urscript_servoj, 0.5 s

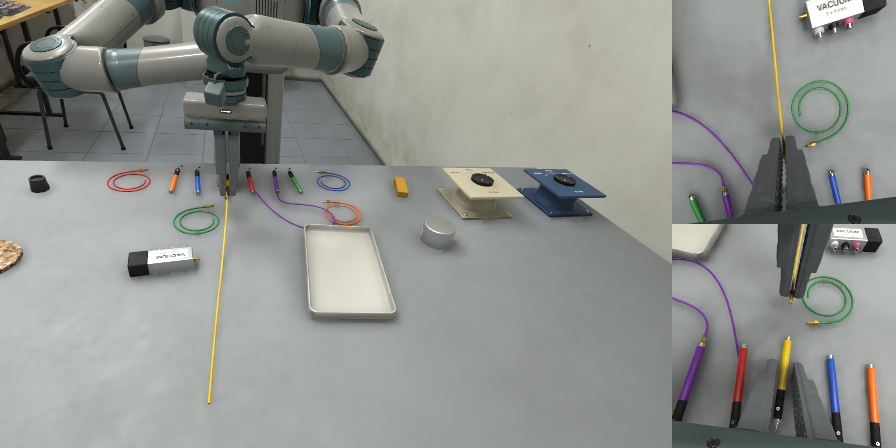R joints 68 24 -78 118 -141 99 83, 628 -48 17, 56 1 -83, 2 -100 0, 19. L joints 84 1 -78 58 -102 96 57, 724 -42 56, 2 0 -100, 2 -100 0, 5. Torso joints 604. Camera 1369 -3 427, -80 22 -56, 18 98 13
servoj([1.1947, 0.4135, -1.3639, 2.0531, -2.4619, 1.7253, 1.4429]) # right
rq_move(218) # right
servoj([1.4716, 0.0261, -1.3624, 1.0200, -1.7844, 1.6734, 0.9942]) # left
rq_move(245) # left
set_torso([0.604])

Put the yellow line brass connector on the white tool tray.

servoj([1.2684, 0.3695, -1.3800, 2.0723, -2.3921, 1.7716, 1.5059]) # right
rq_move(206) # right
servoj([1.5276, 0.1420, -1.3900, 1.0304, -1.9338, 1.5031, 0.8942]) # left
rq_move(254) # left
